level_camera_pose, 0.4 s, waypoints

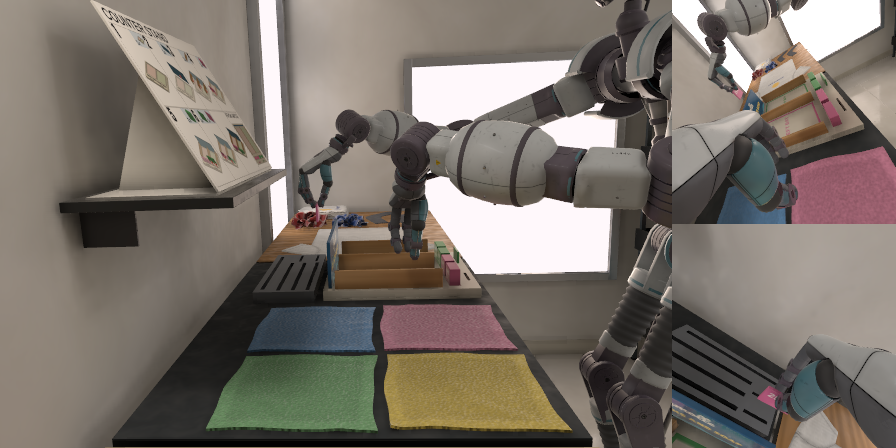R -68 224 1610, -1 100 0, -100 -1 7, 1, tips 21 46 153, 29 67 155, 6 68 154. L 153 271 1152, -1 100 0, 19 0 -98, 47, tips 21 -24 153, 30 -91 155, 5 -92 155. Base. Camera 434, -1 18 98, 100 4 0
R483556653499600500400499507001t500500500i500500500m500500500 L538568538499600500519500402047t500500500i500500500m500500500 B500500500

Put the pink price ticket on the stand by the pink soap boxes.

R515552631497600500400497506000t502517494i500487495m501495497
